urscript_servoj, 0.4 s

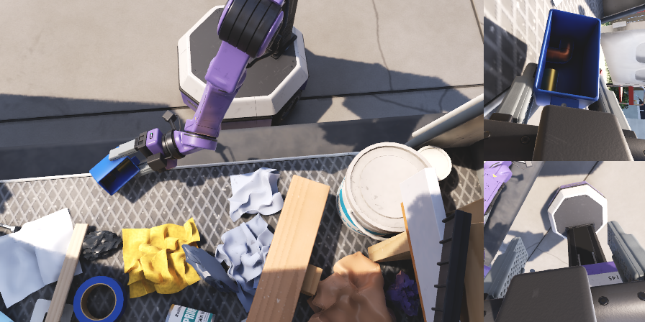R joints 144 1 72 65 101 126 -164, 422 51 639, 0 0 -100, 0 -100 0, 94. L joints 94 13 10 79 -70 61 53, 638 160 140, 76 -56 -34, -2 -54 84, 60. Torso joints 661. Camera 702 577 1130, -24 -20 -95, -64 76 1
servoj([2.5131, 0.0200, 1.2620, 1.1405, 1.7542, 2.1953, -2.8546]) # right
rq_move(0) # right
servoj([1.6391, 0.2305, 0.1700, 1.3737, -1.2161, 1.0716, 0.9171]) # left
rq_move(92) # left
set_torso([0.661])

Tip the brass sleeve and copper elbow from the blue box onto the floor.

servoj([2.5134, 0.0206, 1.2622, 1.1418, 1.7545, 2.1955, -2.8540]) # right
servoj([1.5816, 0.2163, 0.1875, 1.2740, -1.2395, 1.0698, 0.9971]) # left
rq_move(105) # left
